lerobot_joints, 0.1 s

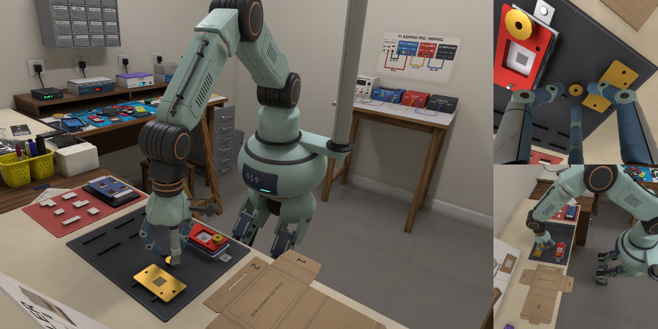R joints -10 41 85 -2 45 12, 543 104 39, 0 0 -100, 100 0 0, 41, tips 0 -29 147, 25 14 147, -24 15 146. Torso joints 255. Base. Camera 929 559 514, -75 -52 -41, -59 80 6
{"j1.pos": -10.4, "j2.pos": 41.5, "j3.pos": 84.6, "j4.pos": -2.4, "j5.pos": 45.4, "j6.pos": 12.0, "grip.pos": 29, "thumb_x.pos": 0.0, "thumb_y.pos": -28.6, "thumb_z.pos": 146.6, "index_x.pos": 25.2, "index_y.pos": 14.4, "index_z.pos": 146.8, "middle_x.pos": -24.2, "middle_y.pos": 14.8, "middle_z.pos": 146.2, "t1.pos": 255.0, "forward.pos": 0.0, "left.pos": 0.0, "turn_left.pos": 0.0}

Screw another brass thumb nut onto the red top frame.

{"j1.pos": -10.5, "j2.pos": 42.1, "j3.pos": 84.4, "j4.pos": -2.4, "j5.pos": 45.0, "j6.pos": 9.9, "grip.pos": 27, "thumb_x.pos": 0.0, "thumb_y.pos": -26.6, "thumb_z.pos": 146.1, "index_x.pos": 22.2, "index_y.pos": 12.9, "index_z.pos": 145.8, "middle_x.pos": -22.7, "middle_y.pos": 13.3, "middle_z.pos": 145.7, "t1.pos": 255.0, "forward.pos": -0.1, "left.pos": -0.2, "turn_left.pos": 0.0}
